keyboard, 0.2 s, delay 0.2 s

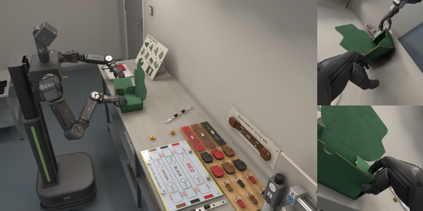R -249 1058 1610, 59 80 10, 79 -60 14, 41, tips 13 15 104, 17 67 105, 3 70 105, -11 65 103, -23 66 92. L -317 1071 1985, 26 91 -31, -60 41 69, 41, tips 13 -13 104, 17 -66 105, 4 -66 105, -11 -67 102, -23 -68 92. Base. Camera 1947, 0 55 83, 100 -1 0

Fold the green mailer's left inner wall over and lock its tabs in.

R> x3 L> d10 r10 s25 k4 e3 l3 z7 thumb 0 1 0 index 0 -1 0 middle 0 -1 0 ring 0 -1 0 little 0 -1 0
